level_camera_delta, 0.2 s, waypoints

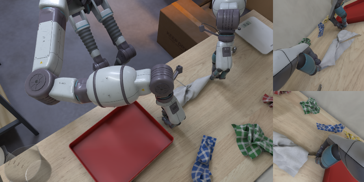R 126 914 409, -19 95 25, 58 31 -75, 0, tips 21 48 152, 29 66 155, 6 63 154. L 357 901 608, 0 100 0, -10 0 99, 0, tips 22 -54 152, 32 -68 156, 7 -54 151. Base. Camera 1790, 0 87 50, 100 0 0

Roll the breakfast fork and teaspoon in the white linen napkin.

R499500498500500500500t508529487i500473487m501495497 L507501505500500500500t503470486i496530487m500504497 B500500500
